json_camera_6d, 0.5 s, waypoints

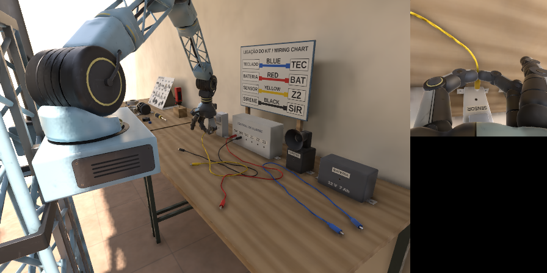R 8 -26 1269, 1 87 49, -60 -39 70, 0, tips 0 -13 158, 30 96 176, 0 7 161, -30 96 176. Camera 451, -5 -94 -34
{"arm": {"position": [0.008, -0.026, 1.269], "rotation": [-0.803, 0.296, -0.517, -0.596, -0.391, 0.702], "gripper": 0.000, "thumb": [0.000, -0.013, 0.158], "index": [0.030, 0.096, 0.176], "middle": [0.000, 0.007, 0.161], "ring": [-0.030, 0.096, 0.176]}}

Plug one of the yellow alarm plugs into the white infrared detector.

{"arm": {"position": [0.026, -0.028, 1.289], "rotation": [-0.836, 0.259, -0.485, -0.549, -0.411, 0.727], "gripper": 0.000, "thumb": [0.000, -0.001, 0.151], "index": [0.030, 0.094, 0.177], "middle": [0.000, -0.011, 0.149], "ring": [-0.030, 0.093, 0.177]}}
